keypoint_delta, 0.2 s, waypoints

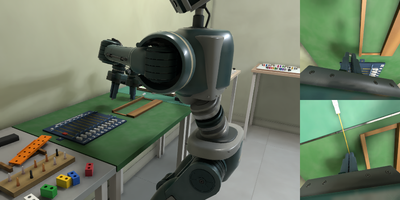R -86 434 1404, 0 100 1, 84 0 -54, 1. L -175 376 1229, -19 97 -17, 69 1 -72, 8. Base. Camera 446, 1 30 95, 100 -4 0

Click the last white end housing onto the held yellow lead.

R500502501505500497497500501 L499500501496501505507501492 B500500500
